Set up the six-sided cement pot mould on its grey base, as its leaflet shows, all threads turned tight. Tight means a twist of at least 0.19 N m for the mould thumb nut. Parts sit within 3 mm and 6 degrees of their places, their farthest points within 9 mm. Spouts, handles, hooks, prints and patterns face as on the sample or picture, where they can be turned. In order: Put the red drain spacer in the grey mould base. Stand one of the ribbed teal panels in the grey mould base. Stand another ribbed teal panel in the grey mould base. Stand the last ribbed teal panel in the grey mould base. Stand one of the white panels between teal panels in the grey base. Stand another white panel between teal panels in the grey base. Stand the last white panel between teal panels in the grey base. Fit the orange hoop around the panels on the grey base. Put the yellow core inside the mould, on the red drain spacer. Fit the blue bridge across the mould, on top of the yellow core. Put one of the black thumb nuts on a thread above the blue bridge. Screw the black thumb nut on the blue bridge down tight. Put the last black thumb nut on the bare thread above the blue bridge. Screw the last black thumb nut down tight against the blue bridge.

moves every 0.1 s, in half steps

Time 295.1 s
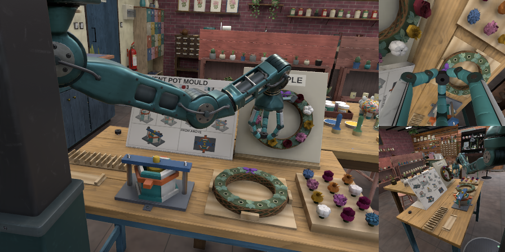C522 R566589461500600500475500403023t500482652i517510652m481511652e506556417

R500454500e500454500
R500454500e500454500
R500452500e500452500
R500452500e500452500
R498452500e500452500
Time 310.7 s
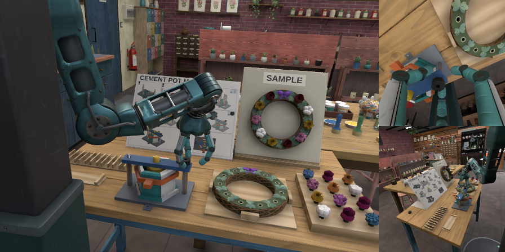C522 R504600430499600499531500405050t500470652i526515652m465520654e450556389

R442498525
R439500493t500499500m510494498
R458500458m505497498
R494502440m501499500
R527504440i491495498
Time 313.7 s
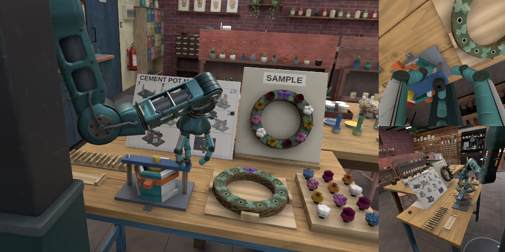C522 R503600431499600499532499405051t500470652i526515652m465520654e450556389

R435498511502500498500t500499500
R445500474m509495498
R476502448500498500500m503499499
R513504440500494502500
R543502453500492502500i491495498m499501500
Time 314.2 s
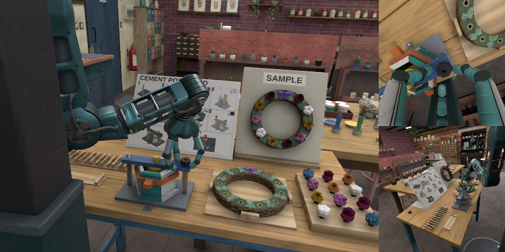C522 R497600423500600500535500406045t500469652i528516653m474515652e441557386

R558498493500490500500
R554500531498488500500i499499500
R529502555498488498500t500509498i501500500
R493500559500488500500t500507498
R457498536500488500500t500502500
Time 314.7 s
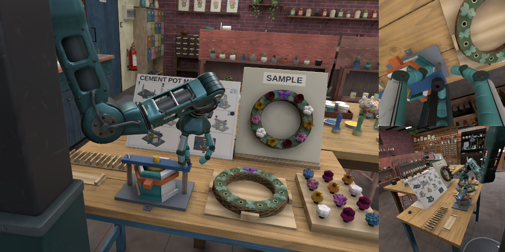C522 R503600431500600499545499411050t500470652i527515652m465520654e452555390

R437498512502488500500t500499500
R466500485502490500500m509495498
R507502470500490500500t500499500
R525502474m501499500
hold
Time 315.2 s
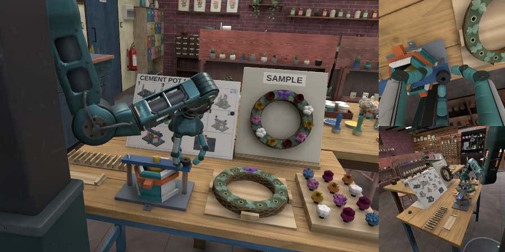C522 R500600427500600500552500415045t500469652i527515652m474515652e449556389

hold
R498498500
hold
hold
Rt500504500i496498500m504498500
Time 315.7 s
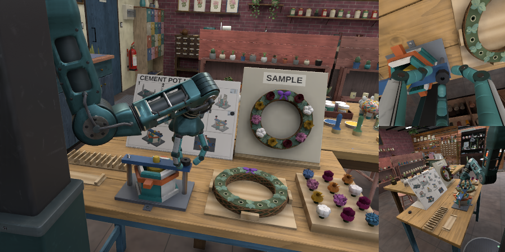C522 R499600427500600499552500415045t500469652i527515652m474515652e449556389

hold
Rt500504500i496498500m504498500
Rt500504500i496498500m504498500
Rt500504500i496498500m504498500
Rt500504500i496498500m504498500
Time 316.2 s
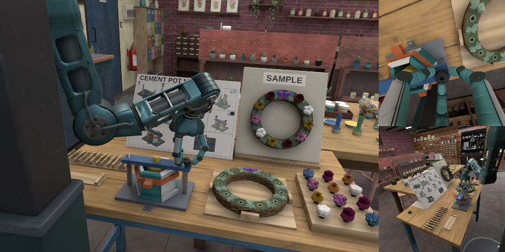C522 R500600427500600500552500415031t500476652i521512652m480512652e449556389

Rt500504500i496498500m504498500
Rt500504500i496498500m504498500
Rt500504500i501500500m501499500
Rt500509496i487493494m513493494
Rt500520489i474485483m526485483
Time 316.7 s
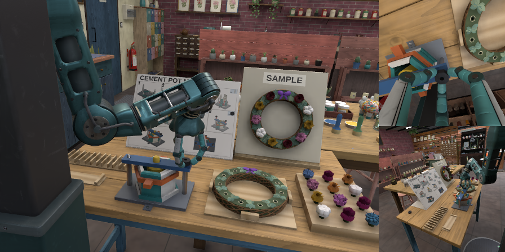C522 R500600427500600500552500415024t500480652i518511652m482510652e449556389

Rt500527483i465480473m535480473
R500500498500506500500
R498498498502520500500i467481475
R496496499502530500500t500525485
R496496499500534500500
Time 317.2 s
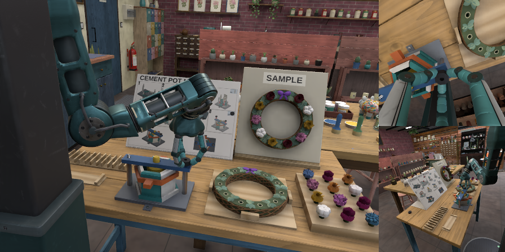C522 R500600427500600500539500408022t500481651i517510651m483510652e447556388

R498496498500536500500
R498496498500536500500
R496496499502536500500
R496496499502536500500
R498496498500536500500
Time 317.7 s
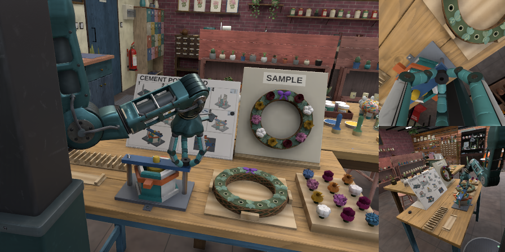C522 R500600427500600500509500400022t500480651i517510651m483510652e442557386

R498496500500536500500
R496496501500530500500
R498496500502522500500
R498496500502516500500m532482475
R498496500500514498500
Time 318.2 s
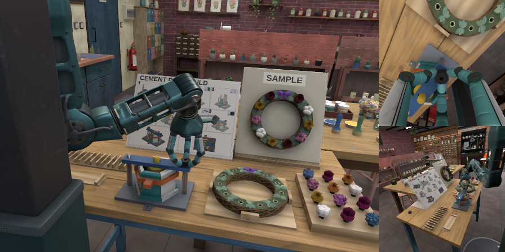C522 R500600427500600501489501401022t500480651i517510651m484509652e438557385

R498496502500512498500
R498496502500514500500
R498496502500518500500
R498498502500528500500
R498496502502534500500
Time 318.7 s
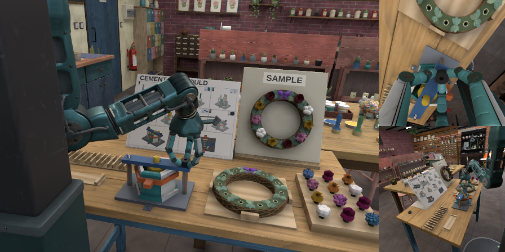C522 R500600427500600500475500403022t500480651i517510651m484509651e436557384

R498496502502536500500
R500496502500532500500
R500496502500524500500i468481476
R500496502500518500500
R500496502500516500500
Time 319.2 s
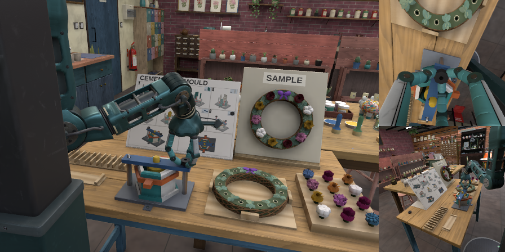C522 R499600427500600500454500411022t500479651i517510651m485509651e434557383

R500500500500500500500
Rt500528484i469481477m530482476
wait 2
Ri469481477m530482477
Rt500524487i473483481m526484481
Rt500511496i488492494m512493494
R500498500t500499500i500500501m500500501
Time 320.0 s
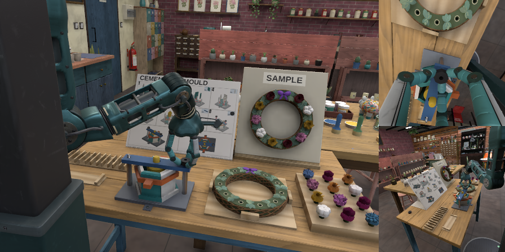C522 R499600427500600500455500411023t500478652i517510652m484509652e434557383

Rt500499500i501500500m499500500
Rt500499499i501501499m499501499
Rt500499499i501501499m499501499
R500500502500500500500t500497499i503502499m497502499
Rt500497500
Rt500499500
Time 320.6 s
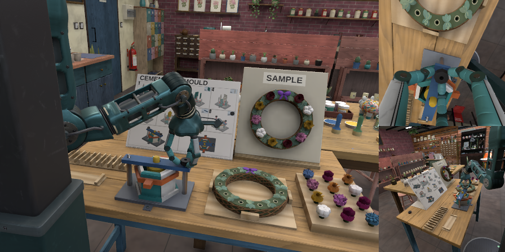C522 R499600427500600500455500411031t500474651i521512651m481511651e434557383

Rt500500501i502501501m497502501
Rt500500501i502501501m497502501
Rt500499501i502501501m497502501
hold
R500498498
R500496500
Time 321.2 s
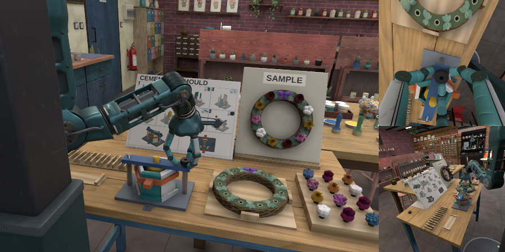C522 R499600427500600500455500411037t500473652i523513652m477513652e434557383

R500488500
R498478502
R491454514500496500500
R478432532500492500500
R460432560500486500500
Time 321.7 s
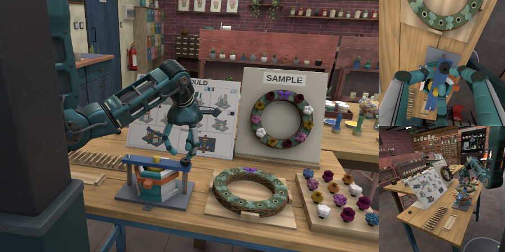C522 R497591430500600500457500410037t500473652i523513652m477513652e436557384

R444446587500482500500
R435456601500478500500
R433460603500478502500
R433462603500476502500
R431462604500476502500
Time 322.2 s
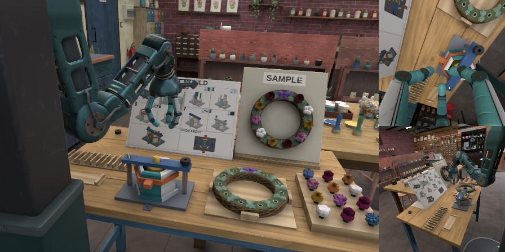C522 R483579452500600500473500404037t500473652i523513652m477513652e443556394

R431462604500478502500
R433462603500478502500
R433462603500476500500
R433462603502476500500
R431460604502478502500
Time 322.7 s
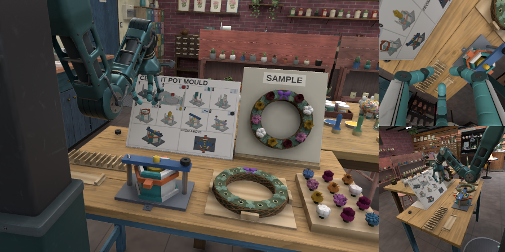C522 R464569482501600499496499400037t500473652i523513652m477513652e445551415

R433460601500478502500
R433462601500478502500
R433462603502476502500
R433462603502476500500
R433460603502476500500
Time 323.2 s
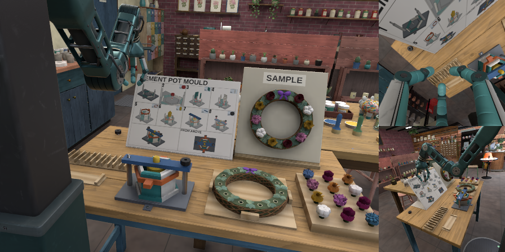C522 R446559509500600499516499401037t500473652i523513652m477513652e442538437

R433460603502478502500
R433460603502478502500
R435462601502478502500
R436464599502478500500
R447468584502480500500
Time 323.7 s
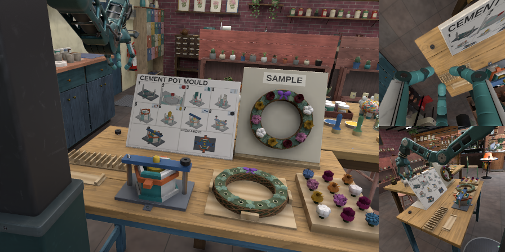C522 R428549535500600499536499407037t500473652i523513652m477513652e435514458

R459474565502486502500
R475484543502490502500
R487492525
R496496511
hold
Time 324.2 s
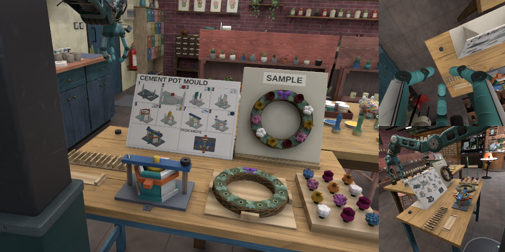C522 R422545545500600499543499410037t500473652i523513652m477513652e432497465

R500502502
hold
hold
hold
R502502500
R500510500e500512500
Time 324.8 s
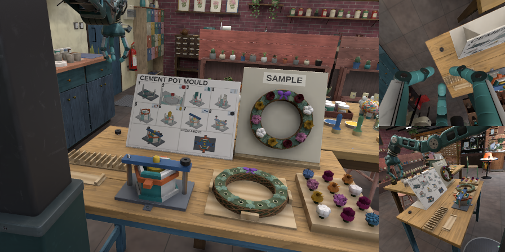C522 R422545546500600500543500410037t500473652i523513652m477513652e432498465

R500520500e500524500
R500528500e500532500
R500534500e500536500
R500544500e500544498
R500552500e500548498
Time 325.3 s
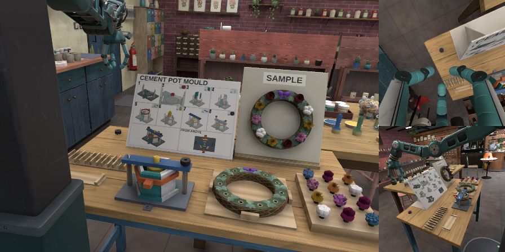C522 R422553546500600500543500410037t500473652i523513652m477513652e432506465

R500558500e500552498
R500554500e500550498
R500552500e500550498
R500546500e500548500
R500544500e500548500
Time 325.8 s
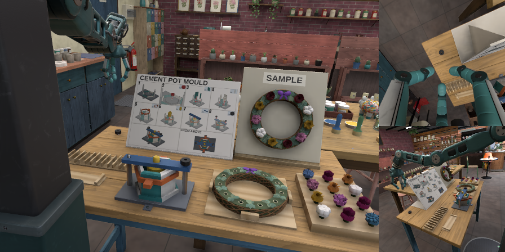C522 R422567546500600500543500410037t500473652i523513652m477513652e432519465

R500546500e500548500
R500548500e500548500
R500548500e500548500
R500548500e500548500
R500546500e500548500
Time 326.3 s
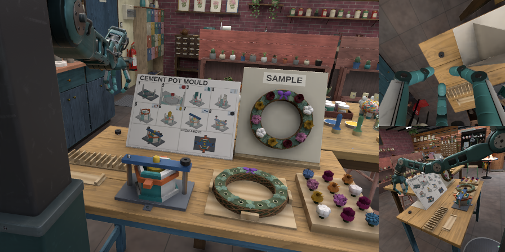C522 R422580546500600500543500410037t500473652i523513652m477513652e432531465

R500546500e500548500
R500546500e500548500
R500546500e500548500
R500546500e500548500
R500548500e500548500
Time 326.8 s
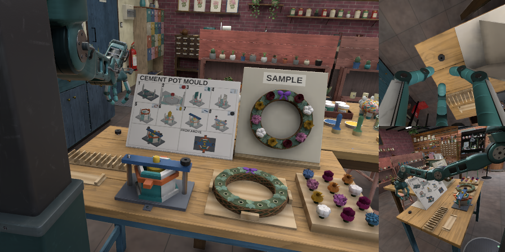C522 R422591546500600500543500410037t500473652i523513652m477513652e432544465

R500548500e500548500
R500548500e500548500
R500544500e500548500
R500546500e500548500
R500548500e500548500
